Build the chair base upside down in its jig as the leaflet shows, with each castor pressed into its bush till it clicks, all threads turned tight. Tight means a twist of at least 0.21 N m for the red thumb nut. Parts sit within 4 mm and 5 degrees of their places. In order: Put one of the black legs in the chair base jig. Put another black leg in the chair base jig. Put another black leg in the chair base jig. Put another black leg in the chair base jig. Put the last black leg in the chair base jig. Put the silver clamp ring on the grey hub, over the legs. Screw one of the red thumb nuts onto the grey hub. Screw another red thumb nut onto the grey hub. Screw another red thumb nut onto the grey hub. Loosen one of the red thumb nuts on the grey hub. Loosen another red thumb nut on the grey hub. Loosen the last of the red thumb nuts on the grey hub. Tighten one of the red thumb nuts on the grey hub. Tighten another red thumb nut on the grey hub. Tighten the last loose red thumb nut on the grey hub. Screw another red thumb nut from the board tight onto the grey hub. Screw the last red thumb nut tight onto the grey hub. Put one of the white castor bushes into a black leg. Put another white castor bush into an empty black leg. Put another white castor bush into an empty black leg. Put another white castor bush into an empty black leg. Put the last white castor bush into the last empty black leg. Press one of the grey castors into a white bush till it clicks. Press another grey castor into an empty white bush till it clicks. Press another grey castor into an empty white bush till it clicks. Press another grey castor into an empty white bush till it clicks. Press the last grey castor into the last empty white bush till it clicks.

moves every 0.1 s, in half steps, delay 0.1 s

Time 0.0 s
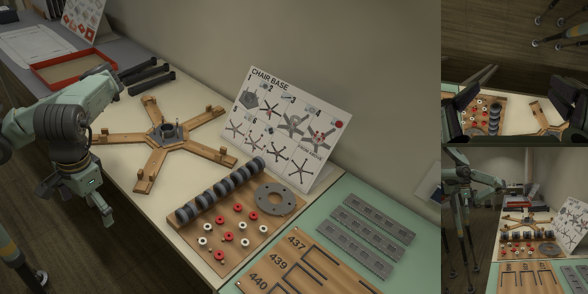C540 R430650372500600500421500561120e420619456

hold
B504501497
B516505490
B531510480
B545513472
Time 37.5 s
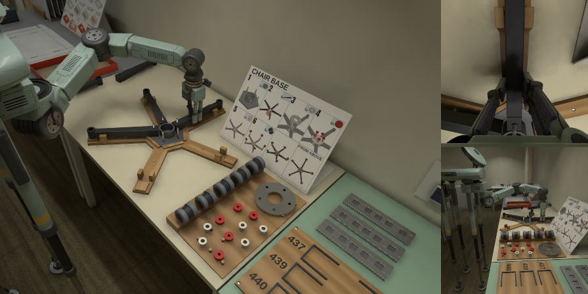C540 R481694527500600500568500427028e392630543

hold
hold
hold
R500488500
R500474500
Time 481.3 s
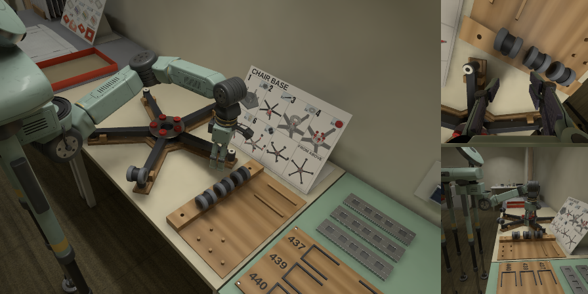C540 R508674443495600501461499408058e443630502

R568512500502562498500e534492462
R540504501502538498500e514484478
R520500500500520498500
R508500499
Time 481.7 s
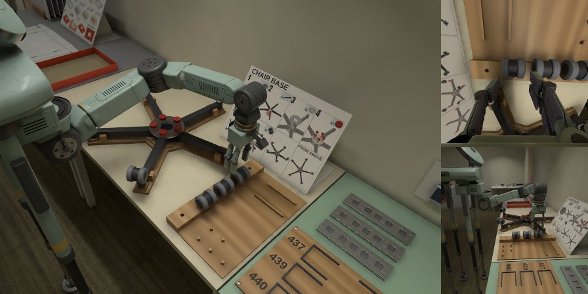C540 R521676443496600503429499430058e451630494

hold
hold
hold
hold
R502506500
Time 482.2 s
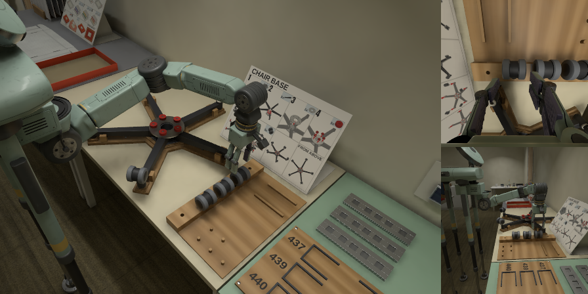C540 R521676443497600503428500431058e451630494

R502514500502502500500
R500530500
R500544500
R500552502
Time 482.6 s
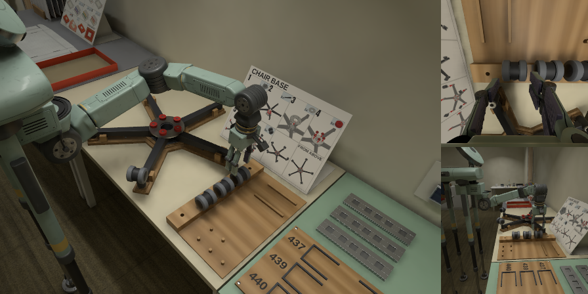C540 R521679442497600504427500432058e452632494

R500550500
R500536500
R500520500
R500508500
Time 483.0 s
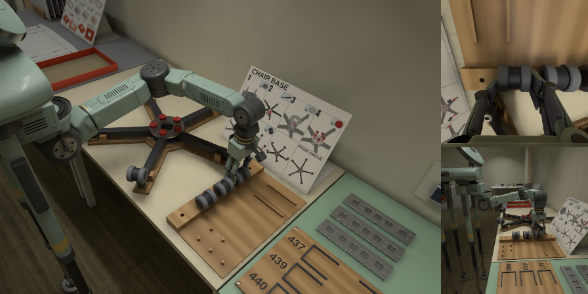C540 R521688443497600504427500432058e452636495

hold
hold
R500498500500500500460
R500498500500500500460
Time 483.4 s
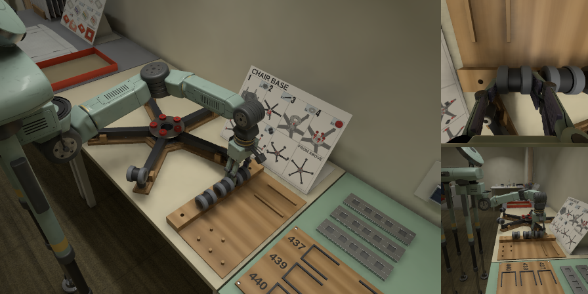C540 R521690443497600504427500432058e452637495

R500500500500500500460
R500500500500500500460
R500500500500500500490
R500500500500500500490
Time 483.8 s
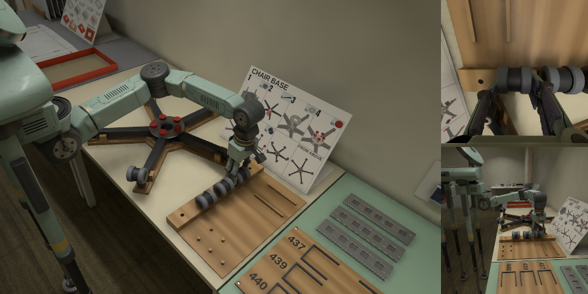C540 R521690443497600504427500432052e452637495

R500500500500500500490
hold
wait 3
R500490500
R500476502
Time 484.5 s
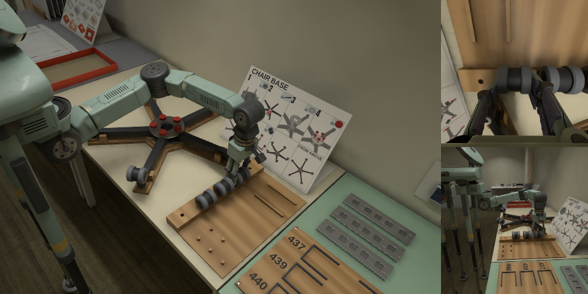C540 R521690443497600504427500432052e452636495

R496444504500496500500
R491420511500492500500
R472416535500476500500
R455430560500460498500
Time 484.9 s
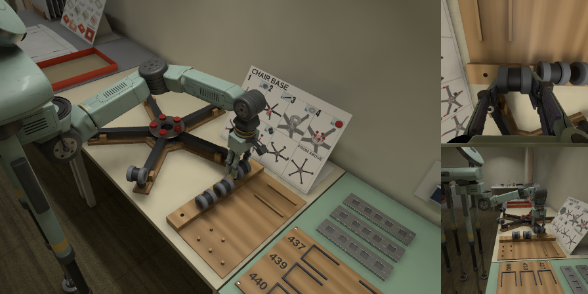C540 R521680444497600504429500430052e451632495

R435458586498442498500
R423482598498432500500
R417498604498428502500
R414500609500424502500
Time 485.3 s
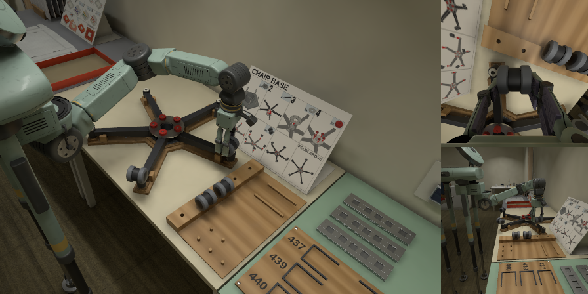C540 R509670459498600502459500409052e436625506

R414500611500424500500
R416500610500424500500
R414502609500424500500
R416502608500424500500e382498526
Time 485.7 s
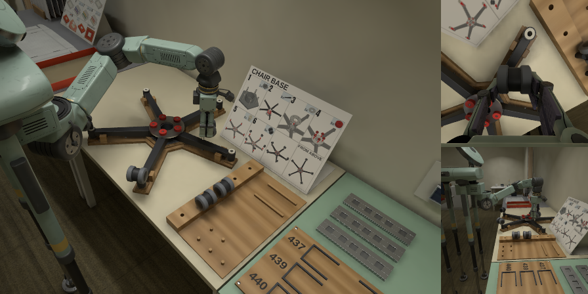C540 R491670481498600500511500401052e411623518

R416500608500424500500e385500517
R416500608500426500500
R418500606500428500500
R416500606502426502500
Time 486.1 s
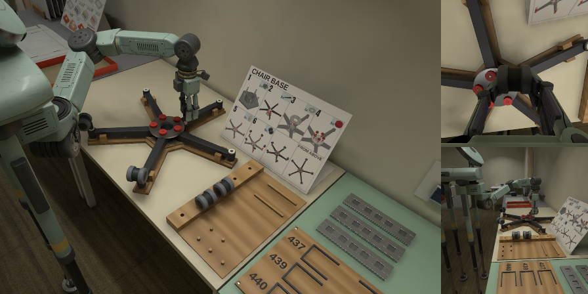C540 R474670503499600498560499420052e387623522

R416500608502424502500
R416500608502426500500
R418500608502426500500
R418502606502426500500
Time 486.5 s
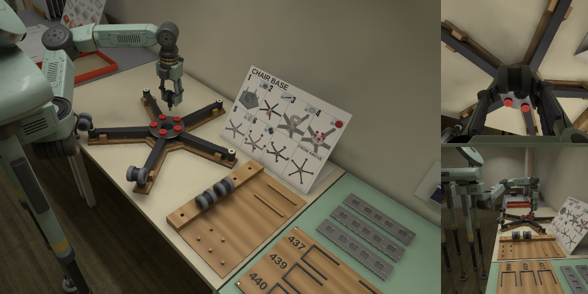C540 R459671523500600499590500456052e367621519

R416502608502426502500
R418500606502428500500
R425498597502434500500
R437500582502444502500
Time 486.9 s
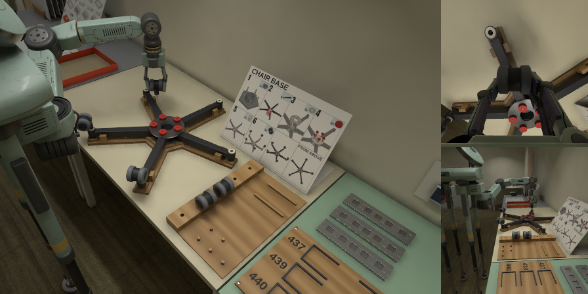C540 R440671547500600499599500514052e356620515

R460500553502464502500
R479500527502480502500e494504499
R493498509
R498500502500498500500
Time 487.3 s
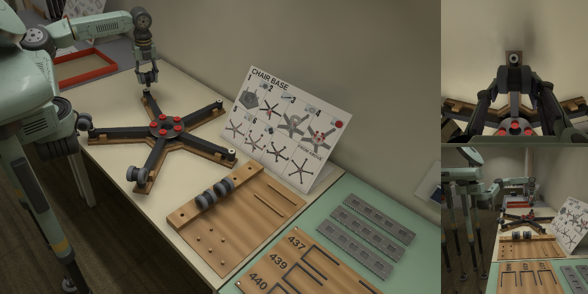C540 R430671559500600500591500542052e353620514

hold
hold
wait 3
R497498508
R490498521
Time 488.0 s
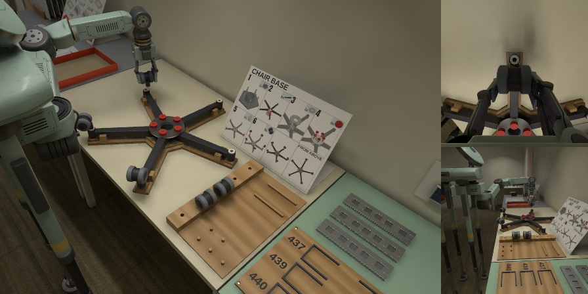C540 R430671560500600500590500543052e352620514

R482500538
R477502547
R482510538
R490518521
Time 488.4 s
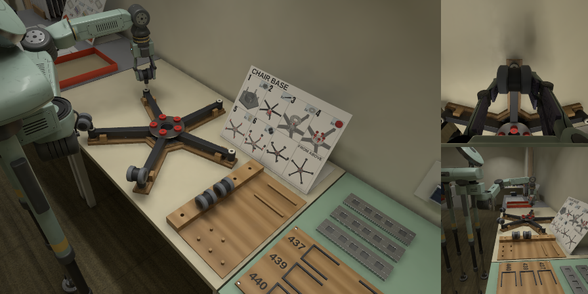C540 R427671566500600500590500543052e353621515

R497528508
R498534502
R500530500
R500518500
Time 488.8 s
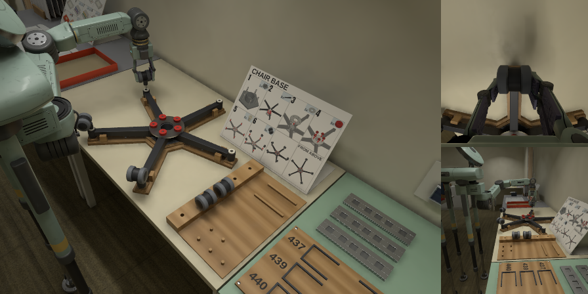C540 R425676569500600500590500543052e353624516

R500506500
R500502500
hold
hold
R500504500
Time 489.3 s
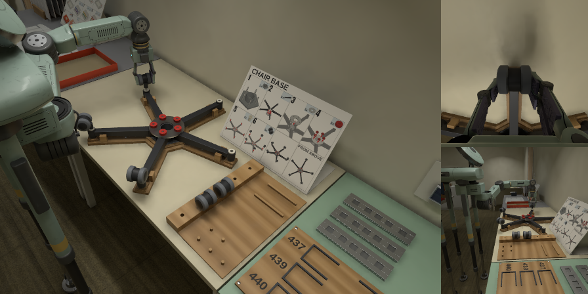C540 R425679569500600500590500543052e353625516

R500510500
R500518500
R500522500
R500522500
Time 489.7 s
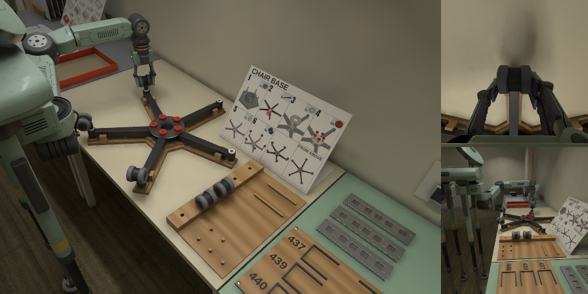C540 R425681569500600500590500543052e352626516

R500528500
R500532500
R500534502
R500536500
hold
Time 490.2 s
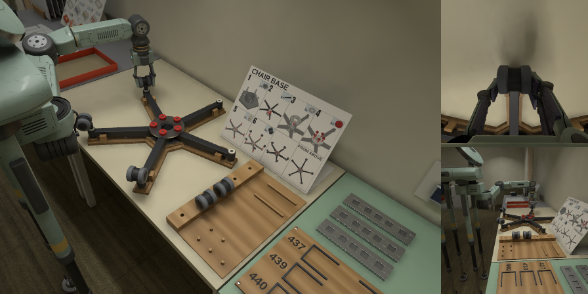C540 R425682569500600500590500543052e353627517

R500530500
R500524502
R500514500
R500504500
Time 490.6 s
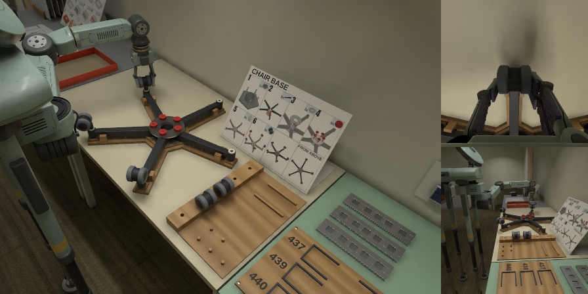C540 R425682569500600500590500543052e352627516

R500498500
R500494500
hold
hold
R500494500498500500510
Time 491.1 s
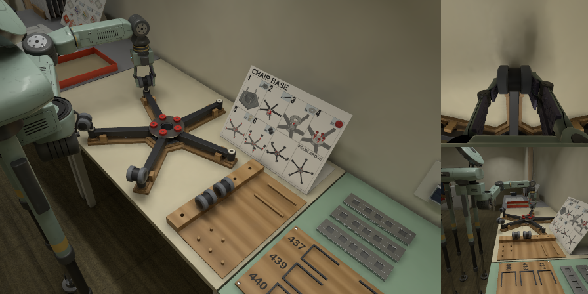C540 R425682569500600500590500543052e352626516

R500494500498500500509
hold
hold
hold
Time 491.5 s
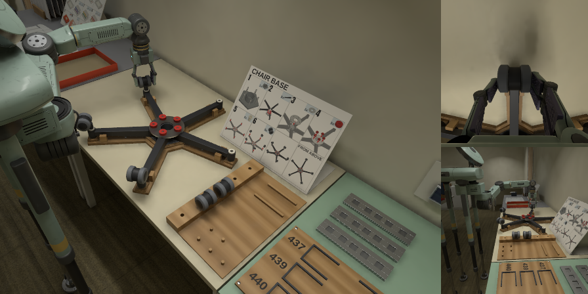C540 R425681569500600500590500543061e352626516

hold
R500490500
R500476500
R502454500
R502442498500502500497
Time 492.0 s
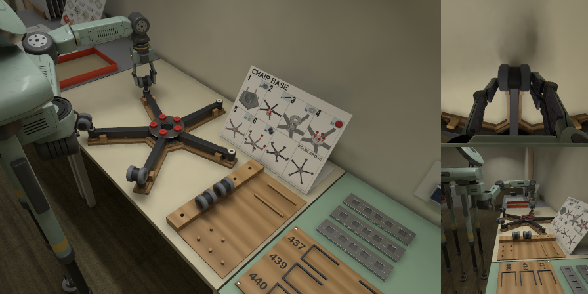C540 R425679569500600499590500543061e353625516

R507452489500508500500
R515476474500516500500
R534492446500532500500
R549498418500546500500
